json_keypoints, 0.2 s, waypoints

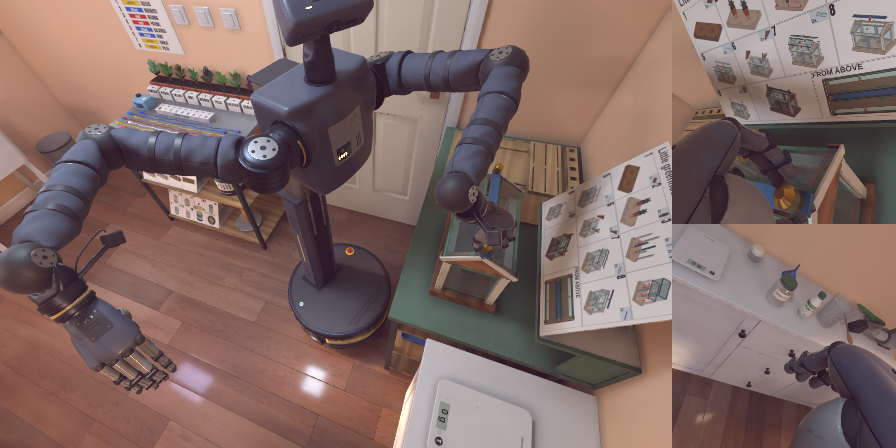R 160 -621 358, 0 0 -100, 100 0 0, 96, tips 15 -12 123, 21 106 124, 4 106 125, -13 107 122, -28 104 102. L 532 -11 285, 8 -1 -100, -56 -83 -3, 29, tips 15 -24 124, 24 -68 125, 7 -68 125, -10 -40 66, -22 -39 59. Base. Camera 560 -512 913, -44 43 -79, 77 64 -8
{"right": {"points": [160.1, -620.7, 478.3, 101.9, -620.9, 358.4, 217.9, -620.6, 358.2], "thumb": [15.0, -12.1, 123.0], "index": [21.1, 105.7, 124.2], "middle": [4.0, 106.4, 125.3], "ring": [-12.5, 106.7, 121.6], "little": [-28.2, 104.4, 102.2]}, "left": {"points": [522.1, -9.4, 404.7, 518.2, -31.1, 284.3, 545.6, 9.0, 285.9], "thumb": [14.8, -24.4, 124.1], "index": [23.9, -68.0, 125.3], "middle": [6.7, -67.9, 125.3], "ring": [-9.8, -40.0, 65.7], "little": [-21.7, -39.0, 59.3]}, "base": [0.0, 0.0, 0.000]}

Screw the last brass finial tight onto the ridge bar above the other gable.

{"right": {"points": [160.4, -620.4, 478.4, 102.2, -620.6, 358.5, 218.2, -620.3, 358.3], "thumb": [14.9, -12.0, 123.1], "index": [21.1, 105.6, 124.3], "ring": [-12.6, 106.7, 121.6]}, "left": {"points": [522.2, -13.1, 403.7, 525.4, -31.8, 283.3, 535.9, 9.9, 284.8], "thumb": [15.3, -27.3, 124.1], "index": [23.9, -65.7, 125.3], "middle": [6.3, -66.1, 125.3], "ring": [-9.9, -39.9, 65.6], "little": [-21.2, -38.8, 58.8]}}
